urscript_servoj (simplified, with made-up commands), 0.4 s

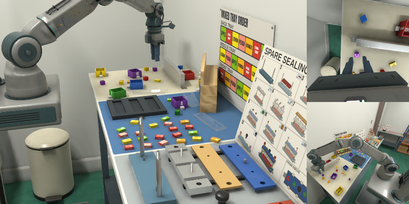R joints -23 57 19 61 -18 64 29, 623 357 67, 0 0 -100, 22 -98 0, 29. Torso joints 504. Base. Camera 205 -1472 558, 20 91 -36, 97 -22 -3
servoj([-0.4059, 1.0029, 0.3337, 1.0594, -0.3135, 1.1237, 0.5085])
rq_move(189)
set_torso([0.504])
set_base([0.000, 0.000, 0.0000])

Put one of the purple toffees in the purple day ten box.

servoj([-0.4133, 1.0096, 0.3331, 1.0496, -0.3133, 1.1227, 0.5119])
